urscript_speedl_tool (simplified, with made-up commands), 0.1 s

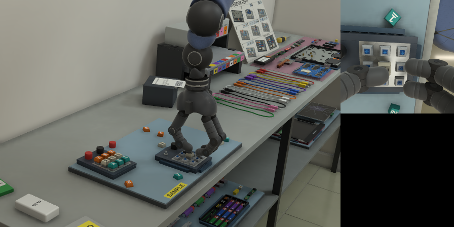R 111 600 1246, 7 100 -5, 85 -8 -52, 18, tips 0 -22 162, 15 18 160, -15 19 160. Base. Camera 654, 3 37 93, 100 -7 0

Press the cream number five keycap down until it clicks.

speedl(in_tool([0.037, 0.004, -0.006, 0.03, 0.08, -1.09]), a=5)
rq_move(218)
set_thumb([0.000, 0.013, -0.016])
set_index([0.000, 0.000, 0.000])
set_middle([0.000, 0.000, 0.000])
set_base([0.000, 0.000, 0.00])
